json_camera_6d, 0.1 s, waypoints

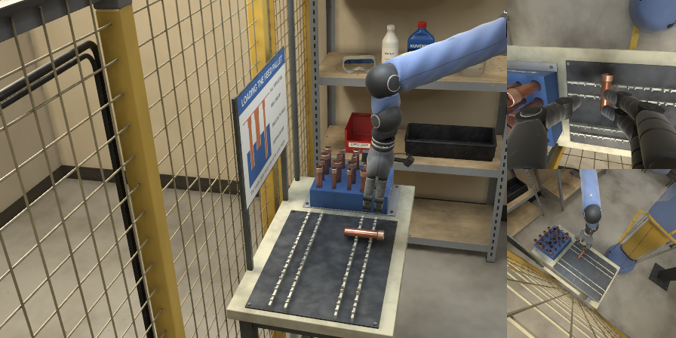R 340 84 1647, 1 81 58, -31 55 -77, 36, tips 0 -30 176, 15 29 178, -15 29 178. Base. Camera 976, -7 -89 -46
{"arm": {"position": [0.340, 0.084, 1.647], "rotation": [0.951, 0.173, -0.257, -0.309, 0.554, -0.773], "gripper": 0.036, "thumb": [0.000, -0.030, 0.176], "index": [0.015, 0.029, 0.178], "middle": [-0.015, 0.029, 0.178]}, "base": [0.000, 0.000, 0.000]}

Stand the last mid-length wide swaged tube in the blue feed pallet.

{"arm": {"position": [0.323, 0.121, 1.639], "rotation": [0.982, -0.015, -0.189, -0.138, 0.630, -0.764], "gripper": 0.037, "thumb": [0.000, -0.030, 0.176], "index": [0.015, 0.029, 0.178], "middle": [-0.015, 0.029, 0.178]}, "base": [0.000, 0.000, 0.000]}
